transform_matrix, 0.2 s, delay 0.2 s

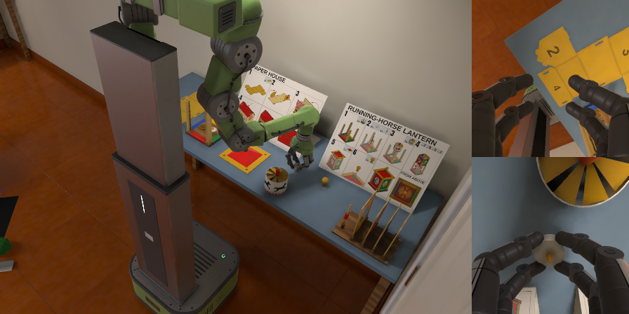R 379 -320 78, 0 0 -100, 3 100 0, 12, tips 19 -14 146, 18 13 146, -18 11 145, -18 -13 145. L 336 504 282, 0 0 -100, 84 -55 0, 39, tips 18 28 146, 18 -27 147, -18 -27 147, -18 27 147. Base. Camera -700 -790 1160, 59 44 -68, 62 -78 4
right matrix: -1.000 0.026 0.000 0.379 0.026 1.000 -0.003 -0.320 0.000 -0.003 -1.000 0.078; gripper: 0.012; thumb: 0.019 -0.014 0.146; index: 0.018 0.013 0.146; middle: -0.018 0.011 0.145; ring: -0.018 -0.013 0.145
left matrix: 0.547 0.837 -0.003 0.336 0.837 -0.547 -0.001 0.504 -0.002 -0.002 -1.000 0.282; gripper: 0.039; thumb: 0.018 0.028 0.146; index: 0.018 -0.027 0.147; middle: -0.018 -0.027 0.147; ring: -0.018 0.027 0.147
base: 0.000 0.000 0.000

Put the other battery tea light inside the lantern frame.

right matrix: -1.000 0.026 0.001 0.390 0.026 1.000 -0.002 -0.240 -0.001 -0.002 -1.000 0.103; gripper: 0.000; thumb: 0.018 -0.005 0.141; index: 0.018 -0.001 0.140; middle: -0.018 0.001 0.141; ring: -0.018 -0.002 0.141
left matrix: 0.547 0.837 -0.003 0.336 0.837 -0.547 -0.001 0.505 -0.002 -0.002 -1.000 0.282; index: 0.018 -0.028 0.147; middle: -0.018 -0.028 0.147; ring: -0.018 0.028 0.147
